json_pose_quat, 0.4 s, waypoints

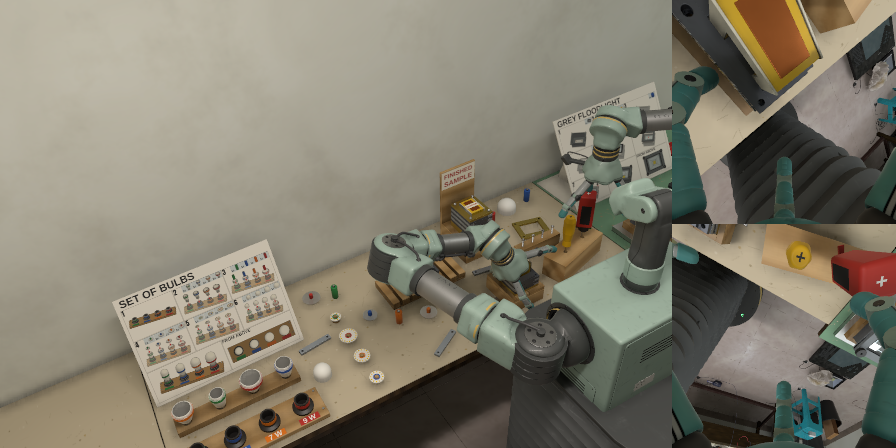R 390 -279 274, 0 0 -100, -1 -100 0, 142, tips 0 -112 126, 62 35 146, -61 35 146. L 389 -61 112, 0 -50 -86, 0 -86 50, 142, tips 0 112 126, 62 -34 147, -62 -35 146. Base. Camera -520 794 1344, 72 -28 -63, -44 -89 -12
{"right": {"position": [0.390, -0.279, 0.274], "rotation": [0.001, -1.000, 0.003, 0.002], "gripper": 0.142, "thumb": [0.000, -0.112, 0.126], "index": [0.062, 0.035, 0.146], "middle": [-0.061, 0.035, 0.146]}, "left": {"position": [0.389, -0.061, 0.112], "rotation": [0.260, 0.966, -0.002, -0.002], "gripper": 0.142, "thumb": [0.000, 0.112, 0.126], "index": [0.062, -0.034, 0.147], "middle": [-0.062, -0.035, 0.146]}, "base": [0.000, 0.000, 0.000]}

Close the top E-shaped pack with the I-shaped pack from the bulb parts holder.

{"right": {"position": [0.390, -0.281, 0.286], "thumb": [0.000, -0.112, 0.127]}, "left": {"position": [0.390, -0.061, 0.121], "gripper": 0.114, "thumb": [0.000, 0.070, 0.146], "index": [0.052, -0.030, 0.147], "middle": [-0.051, -0.029, 0.146]}}
